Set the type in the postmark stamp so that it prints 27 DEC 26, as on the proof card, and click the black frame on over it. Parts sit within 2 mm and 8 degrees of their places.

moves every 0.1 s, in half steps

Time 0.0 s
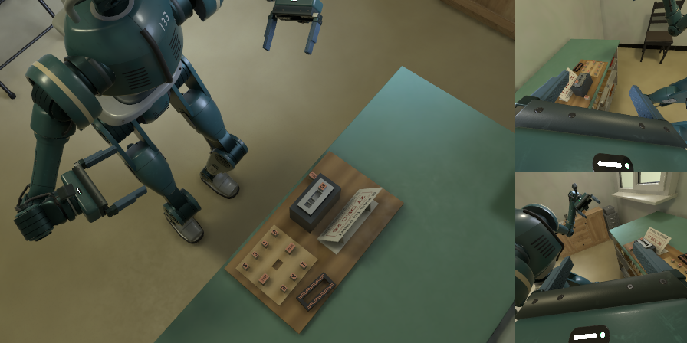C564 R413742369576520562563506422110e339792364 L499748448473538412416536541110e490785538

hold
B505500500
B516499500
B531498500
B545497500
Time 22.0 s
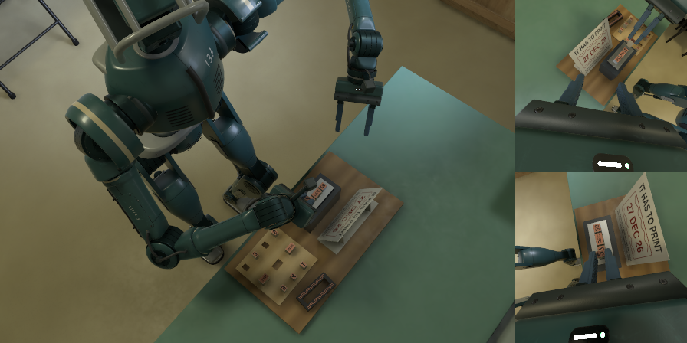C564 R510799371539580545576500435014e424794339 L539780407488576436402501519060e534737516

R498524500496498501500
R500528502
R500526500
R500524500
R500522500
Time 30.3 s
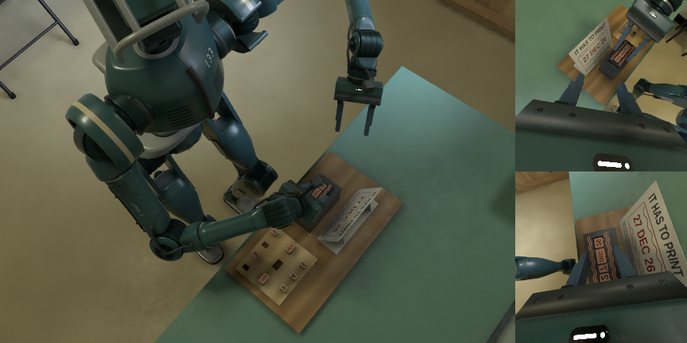C564 R517807379544573552577500436044e425798345 L539780408488576436402501519060e534737516

R500492500
hold
hold
hold
R498502498
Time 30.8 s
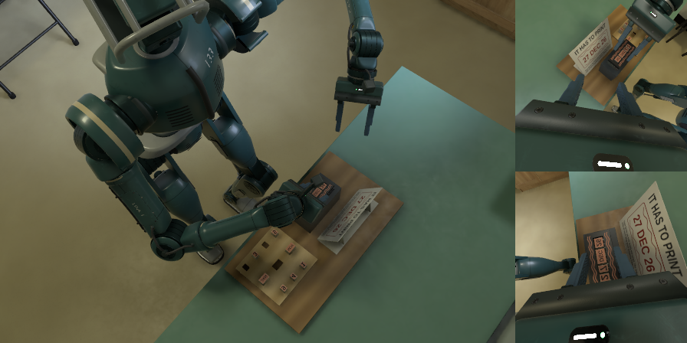C564 R517806379543574552577501436044e425798345 L539780407488576436402501519060e534737516

R498506498500500500517
R498506498
R500504500500500500500
R500502500
R500498500
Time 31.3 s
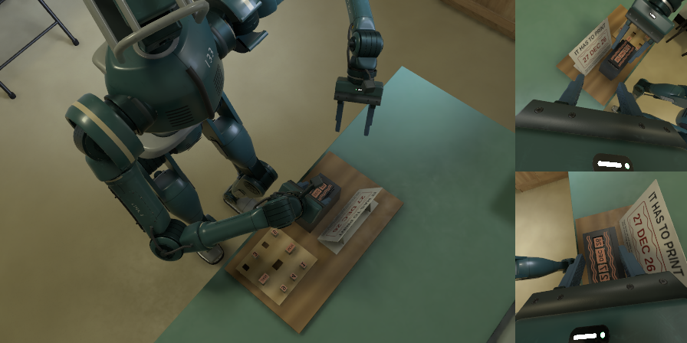C564 R517807379543574552577500436061e425798345 L539780407488576436402501519060e534737516

R498480498
R493456497e509492494
R476436488e503488485
R456424479e491486473
R440422470e482484467
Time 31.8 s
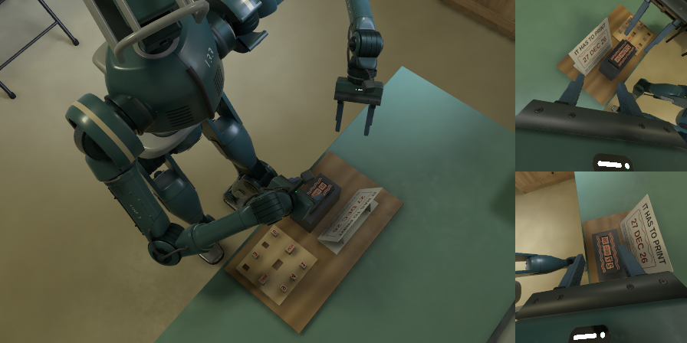C564 R510792376543574552577500436061e425795341 L539780407488576436402501519060e534737516

R436430469502500500500
R444446473
R458462479e480482469
R478480490e488486478
R493494497
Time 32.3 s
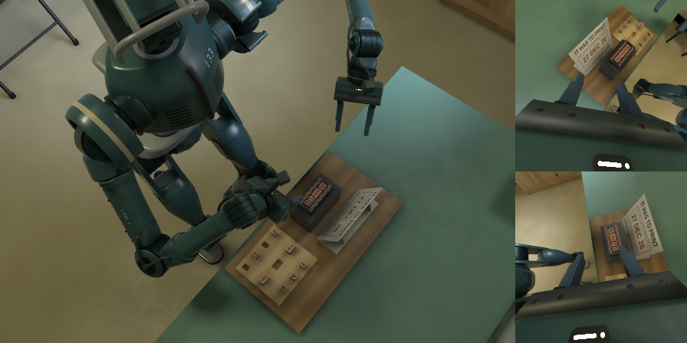C564 R498781371544573552577500436061e419791333 L539780407488576436402501519060e534737516

hold
hold
hold
hold
hold
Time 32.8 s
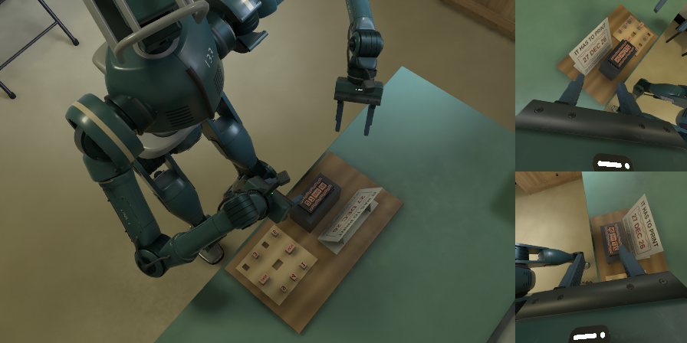C564 R498781371543573552577500436061e419791333 L539780407488576436402501519060e534737516

hold
hold
hold
hold
hold
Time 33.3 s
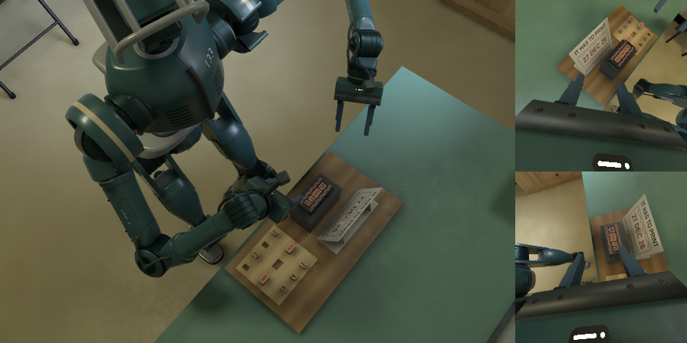C564 R498781371543573552577500436061e419791333 L539780407488576436402501519060e534737516

done
